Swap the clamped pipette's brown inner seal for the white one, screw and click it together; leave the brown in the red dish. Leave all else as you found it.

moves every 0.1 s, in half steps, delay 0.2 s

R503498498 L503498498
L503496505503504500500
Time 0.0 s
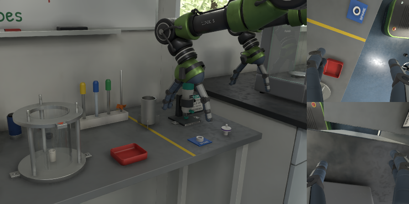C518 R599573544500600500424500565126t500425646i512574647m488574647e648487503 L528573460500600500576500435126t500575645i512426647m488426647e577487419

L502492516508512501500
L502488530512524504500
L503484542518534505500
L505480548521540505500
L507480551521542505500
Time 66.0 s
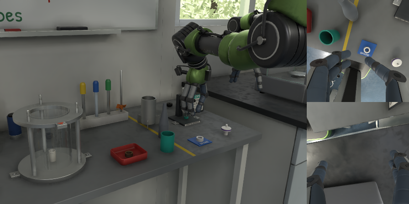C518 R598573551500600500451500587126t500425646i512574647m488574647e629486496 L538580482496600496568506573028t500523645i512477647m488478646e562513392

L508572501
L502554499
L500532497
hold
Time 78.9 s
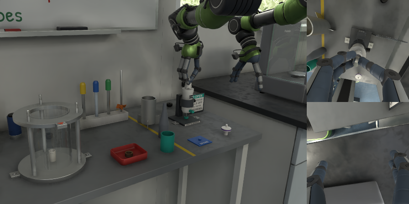C518 R598573550500600500451500587126t500425646i512574647m488574647e629486496 L537567532495600497575505566005t500509641i512488646m488486646e549492441

Li500513495m500514495
Lt500491497i500514495m500515495
Lt500490497
Li500515494m500516494
L498528494t500489496i500516494m500517494
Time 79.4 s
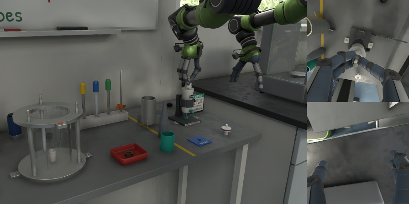C518 R598573550500600500451500587126t500425646i512574647m488574647e629486496 L537567532496600497575505566005t500508641i512487645m488485646e549492442

L498514494t500488496
L498508494t500490497i500514495m500515495
Lt500500501i500505498m500506498
Lt500511503i500494500m500496500
Lt500515504i500490501m500492500
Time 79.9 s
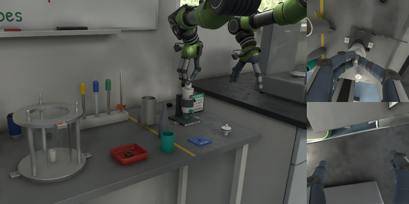C518 R598573551500600500451500587126t500425646i512574647m488574647e629486496 L537567532496600496575505566005t500509642i512488646m488486646e549493441

Lt500517505i500488502m500491501
Lt500517505i500492501m500492501
Lt500506501i500497500m500497500
Lt500499500
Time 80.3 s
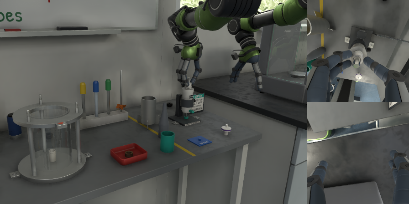C518 R598573551500600500451500587126t500425646i512574647m488574647e629487495 L536569532496600496575505566030t500525646i512477647m488478647e549493440

L502494496i500501500m500501500
L502490496
L500490497
hold
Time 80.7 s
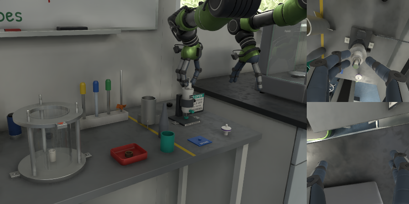C518 R598573551500600500451500587126t500425646i512574647m488574647e629487495 L537568532496600496575505566030t500524646i512477647m488477646e549493440

hold
hold
hold
hold
